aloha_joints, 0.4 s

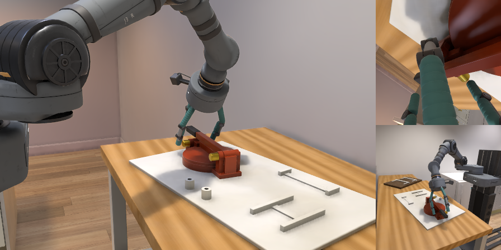R joints 35 -64 56 78 44 44 -23, 584 311 63, 2 60 -80, -2 -80 -60, 101. Torso joints 792. Base. Camera 183 -650 353, 36 90 -25, 93 -37 0
[0.602, -1.123, 0.985, 1.369, 0.770, 0.774, -0.405, 0.79, 0.792, 0.000, 0.000, 0.000]

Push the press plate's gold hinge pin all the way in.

[0.393, -0.928, 0.727, 1.431, 0.264, 0.949, -0.013, 0.79, 0.792, 0.000, 0.000, 0.000]
